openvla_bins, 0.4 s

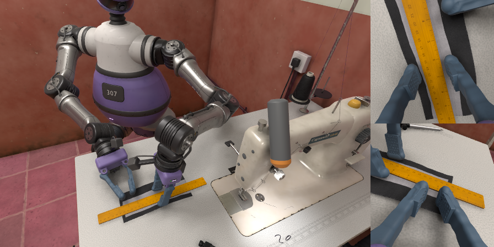R -163 190 590, 52 76 -39, -83 32 -46, 13. L -69 194 591, -22 81 55, -41 -58 70, 35. Camera 1301, 4 -78 -63

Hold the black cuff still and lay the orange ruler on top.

128 128 128 128 128 128 35 128 127 127 128 128 128 88
